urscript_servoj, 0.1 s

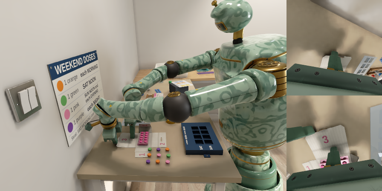R joints 99 -14 -104 41 -108 86 33, 594 96 814, 6 9 -99, -5 -99 -9, 0. L joints 94 21 -90 48 130 -85 -129, 668 144 819, 2 -36 -93, 7 -93 36, 0. Torso joints 228. Base. Camera 434 831 1283, 12 -93 -34, -99 -10 -8
servoj([1.7193, -0.2515, -1.8155, 0.7078, -1.8826, 1.4924, 0.5741]) # right
rq_move(255) # right
servoj([1.6382, 0.3617, -1.5781, 0.8340, 2.2685, -1.4815, -2.2452]) # left
rq_move(255) # left
set_torso([0.228])
set_base([0.000, 0.000, 0.0000])

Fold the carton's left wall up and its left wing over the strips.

servoj([1.7062, -0.2572, -1.8209, 0.6969, -1.8913, 1.4741, 0.5811]) # right
servoj([1.6379, 0.3925, -1.5663, 0.8795, 2.2699, -1.4640, -2.2395]) # left
set_base([0.000, 0.000, 0.0001])
